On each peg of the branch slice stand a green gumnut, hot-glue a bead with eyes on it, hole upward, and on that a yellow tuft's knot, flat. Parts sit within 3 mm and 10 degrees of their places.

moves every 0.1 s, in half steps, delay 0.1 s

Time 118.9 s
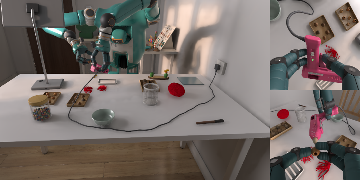C526 R437572487563553444434500425007t500485629i512509630m488511630e343526566 L455569457476596489418486555029t500522645i512476646m488476646e520486511

R509502493
hold
hold
R500500500
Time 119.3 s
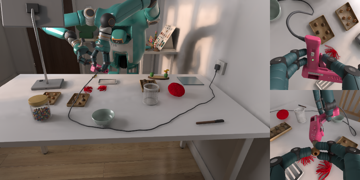C526 R439573486563553444433500425007t500485629i512509630m488511630e344528563 L455569457476596489418486555029t500522645i512476646m488476646e520486511

hold
R497498501
R494498506
R486498514
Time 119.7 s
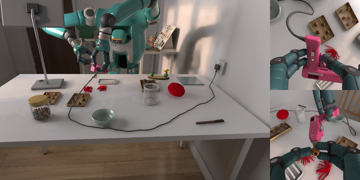C526 R438572486563553444433500425007t500485629i512509630m488511630e343528564 L455569457476596489418486555029t500522645i512476646m488476646e520486511

R481500519
R479504518
R484506515
R490504511
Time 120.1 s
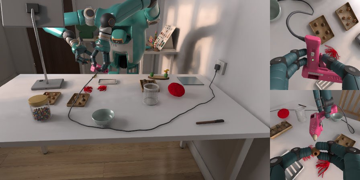C526 R435573489563553444433500425007t500485629i512509630m488511630e342525568 L455569457476596489418486555029t500522645i512476646m488476646e520486511

hold
R500500500
Lt500481493i500516495m500517494
R502500501i500498500m500495497 Lt500483494i500514496m500515495
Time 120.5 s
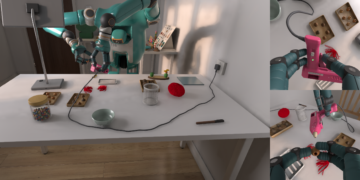C526 R434573490563553444434500425007t500485629i512509630m488511630e341524569 L455569457476596489418486555029t500522645i512476646m488476646e520486511

R502502511505498504500 Lt500487496i500511497m500512496
R507504528509494510500e501474492 Lt500490497i500509498m500510497
R522508544513488517500t500503499i500498499 Lt500491498i500507498m500508498
R539512557517484523500m500496498 Lt500492498m500507498
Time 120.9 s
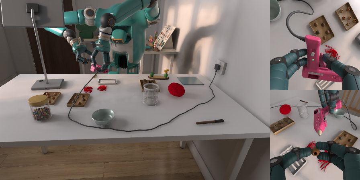C526 R435574494562559448436500423007t500485629i512509631m488511630e341522569 L455569457476596489418486555031t500524645i512476646m488476646e520486511

R558516559517484523500 Li500505498
R573518556515486522500 Lt500492497i500505499m500506498
R583518553515486522500 Li500505499
R586518550514486520500 Lt500492497
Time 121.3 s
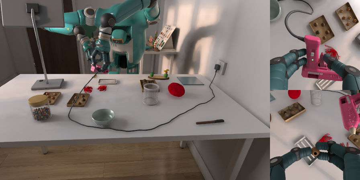C526 R451578509555576465446500416008t500485630i512509631m488511630e349528554 L455569457476596489418486555035t500526646i512474646m488475647e520486511

R589518549512488519500e580540407 Lt500492498i500505499m500507498
R589518547510488519500e595534406 Lm500506498
R591518543510488520500e608530411
R591520541510488520500e618528419
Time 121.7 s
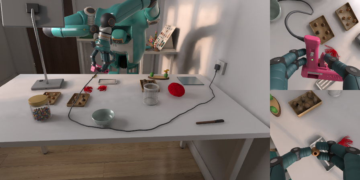C526 R470583519546586477454500411008t500485630i512509631m488511630e369536534 L455570457476596489418486555037t500527646i512474646m488474647e520486511

R592518539508488518500e625520430
R592520539508488518500e629516442
R595518536508488520500e635508455 Lm500507499
R596518534508488520500e637500468
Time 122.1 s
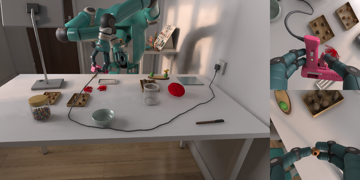C526 R488587527536592485462500408008t500485630i512509631m488511630e390539523 L455570457476596489418486555037t500527646i512474646m488474647e520486511

R596520534508488520500e635498480
R596520534506486519500e633496490
R597520531506486519500
R597520526505486521500
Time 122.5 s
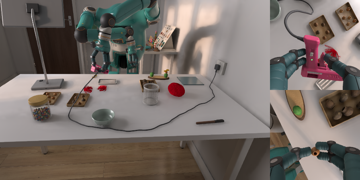C526 R509591534523597493471500404008t500485630i512509631m488511630e420539519 L455570457476596489418486555037t500527646i512473646m488473647e520486511

R595520519506484524500
R588518510506484525500
R569514503503486520500
R547510500502490513500
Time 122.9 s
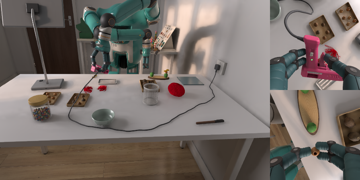C526 R528595539505600499483500402008t500485630i512509631m488511630e449536524 L455569457476596489418486555037t500527646i512473646m488473647e520486511

R524506498500494506500
hold
hold
hold
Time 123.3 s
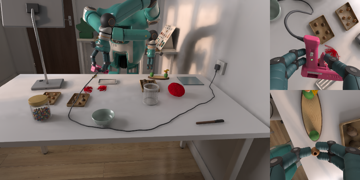C526 R532597538500600500487500401008t500485630i512509631m488511630e458535529 L455569457476596489418486555037t500527646i512473646m488473647e520486511

R507500498
R513502498
R520508499
R522512499
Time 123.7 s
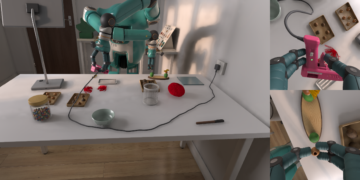C526 R534597538500600500486500401008t500485630i512509631m488511630e460535530 L455569457476596489418486555037t500527646i512473646m488473647e520486511

R518512498
R511512498
hold
R502502501
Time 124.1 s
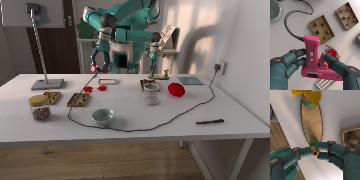C526 R538600538500600500486500401008t500485630i512509631m488511630e463536533 L455569457476596489418486555037t500527646i512473646m488473647e520486511

hold
hold
Rt500504498m500497499
R500504500
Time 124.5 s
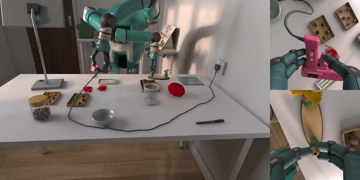C526 R538600538500600500486500401008t500485630i512509631m488511630e463536533 L455569457476596489418486555037t500527646i512473646m488473647e520486511

R499508502
R499508502
R500504500
R500504500
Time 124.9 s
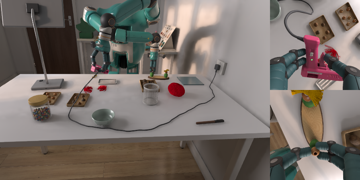C526 R538601538500600500486500401008t500485629i512509631m488511631e463536533 L455569457476596489418486555037t500527646i512473646m488473647e520486511

R500506500
R500506500
R500504500
R500504500
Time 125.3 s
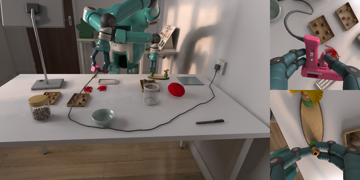C526 R538602538500600500486500401008t500485629i512509631m488511631e463537533 L455569457476596489418486555037t500527646i512473646m488473647e520486511

R500504500
R500504500
R500504500
R500506500
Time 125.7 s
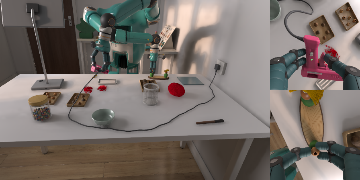C526 R538603538500600500486500401008t500485629i512509631m488511631e463537533 L455569457476596489418486555037t500527646i512473646m488473647e520486511

R500506500
R500504500
R500504500
hold
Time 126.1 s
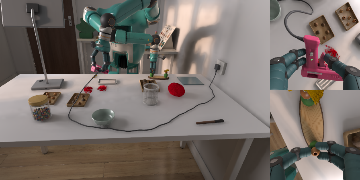C526 R538604538500600500486500401007t500485629i512509630m488511630e463538533 L455569457476596489418486555037t500527646i512473646m488473647e520486511

R500504500
hold
hold
R500504500
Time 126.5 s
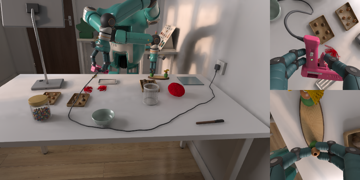C526 R538604538500600500486500401007t500485629i512509630m488511630e463538533 L455569457476596489418486555037t500527646i512473646m488473647e520486511

hold
hold
hold
hold
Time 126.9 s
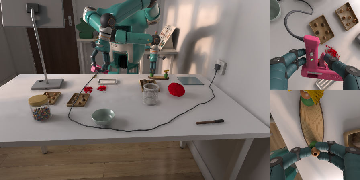C526 R538604538500600500486500401007t500485629i512509630m488511630e463538533 L455569457476596489418486555037t500527646i512473646m488473647e520486511

hold
hold
hold
hold
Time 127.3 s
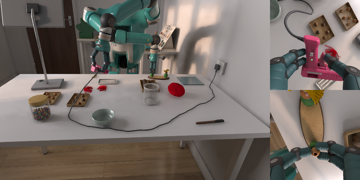C526 R538604538500600500486500401007t500485629i512509630m488511630e463538533 L455569457476596489418486555037t500527646i512473646m488473647e520486511

hold
hold
hold
R500506500
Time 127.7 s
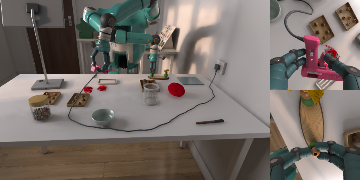C526 R538604538500600500486500401007t500485629i512509630m488511630e463538533 L455569457476596489418486555037t500527646i512473646m488473647e520486511

R500504500
hold
hold
hold
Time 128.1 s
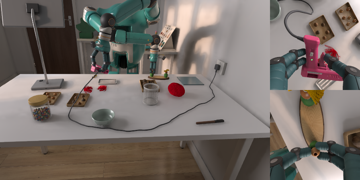C526 R538604538500600500486500401007t500485629i512509630m488511630e463538534 L455569457476596489418486555037t500527646i512473646m488473647e520486511

hold
hold
hold
hold
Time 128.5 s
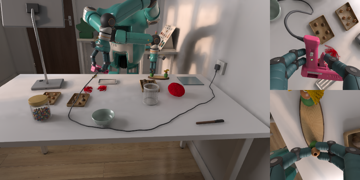C526 R538604538500600500486500401007t500485629i512509630m488511630e463538534 L455569457476596489418486555037t500527646i512473646m488473647e520486511

R500506500
hold
R500504500
Li500505500
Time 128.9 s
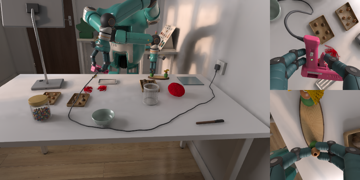C526 R538604538500600500486500401007t500485629i512509630m488511630e463538534 L455569457476596488418486555037t500527646i512473646m488473647e520486511

hold
hold
hold
hold
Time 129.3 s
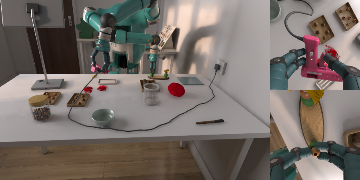C526 R538604538500600500486500401007t500485629i512509630m488511630e463538534 L455569457476596489418486555037t500527646i512473647m488473647e520486511

R500496500
R500494500
R500492500
R500490500
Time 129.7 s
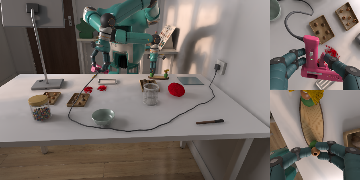C526 R538603538500600500486500401008t500485629i512509630m488511631e463537533 L455569457476596489418486555037t500527646i512473647m488473647e520486511

R500492500
hold
hold
hold
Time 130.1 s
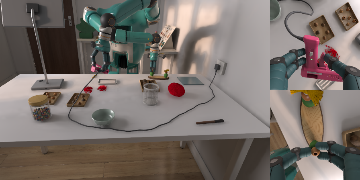C526 R538602538500600500486500401008t500485629i512509630m488511631e463537533 L455569457476596488418486555038t500527646i512473647m488473647e520486511

R500504500
R500508500t500503499i500497498m500496498
R500510500
R500510500
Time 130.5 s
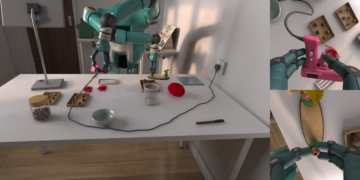C526 R538603538500600500486500401008t500485629i512509630m488511631e463537533 L455569457476596489418486555038t500527646i512473647m488473647e520486511

hold
hold
R500502500
hold
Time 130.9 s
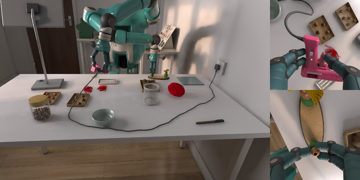C526 R538604538500600500486500401007t500485629i512509630m488511630e463538534 L455569457476596489418486555038t500527646i512473647m488473647e520486511

Rt500502499i500498499m500497499
Rt500501500i500499500m500499500
Rt500499500i500501500m500501500
Rt500498500i500502500m500502500
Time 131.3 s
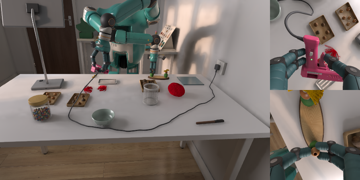C526 R538604538500600500486500401008t500485629i512509630m488511630e463538534 L455569457476596489418486555038t500527646i512473647m488473647e520486511

Rt500496500i500504500m500504500
R500500500t500495500i500505500m500505500
Ri500508500m500505500
Rt500499500i500506500
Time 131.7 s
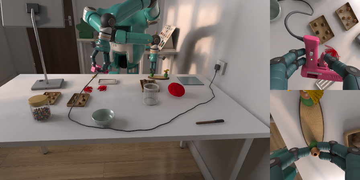C526 R538604538500600500486500401016t500480630i512513630m488515630e463538534 L455569457476596489418486555038t500527646i512473647m488473647e520486511

Rt500501500
hold
hold
R500494500t500501500
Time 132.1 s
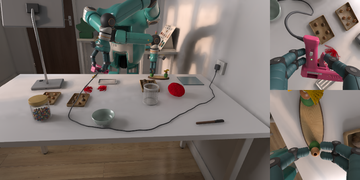C526 R538604538500600500486500401020t500480629i512518630m488518630e463538534 L455569457476596489418486555038t500527646i512473647m488473647e520486511

R500488500
R496478501
R491472501
R489468502
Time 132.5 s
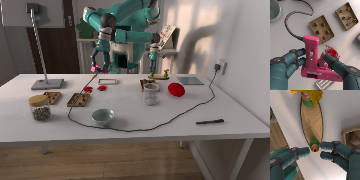C526 R537599538500600500486500401019t500481629i512518630m488518630e462536532 L455569457476596489418486555038t500527646i512473647m488473647e520486511

R488470504
R489476502
R491484501
R496492501 Li500507498m500508498
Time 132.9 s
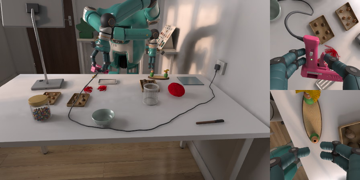C526 R535594538501600500486500401019t500481629i512518630m488518630e460535530 L455569457476596489418486555038t500527646i512473647m488473647e520486511

hold
hold
hold
hold
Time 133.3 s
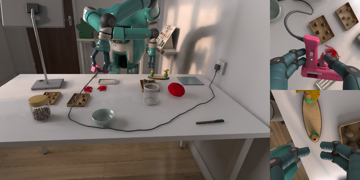C526 R534594538500600500486500401019t500481629i512518630m488518630e460534530 L455569457476596489418486555037t500527646i512473647m488473647e520486511

R501498496499508496500t500496500i500504500m500505500
R505496493497514490500t500487500i500513500m500513500
R505496487497522484500t500485502i500514502m500515502
R505496485495526479500t500489501
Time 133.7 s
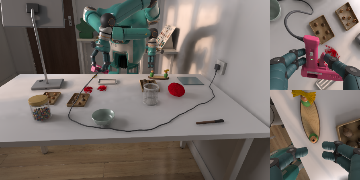C526 R535593537505600498479499402033t500474630i512524630m488525631e459535529 L455569457476596489418486555037t500527646i512473647m488473647e520486511

R504494482493530478500i500506501m500506501e469508485
R502494484492530480500t500498500e471506487
R498494482492530480500
R493496483490528480500
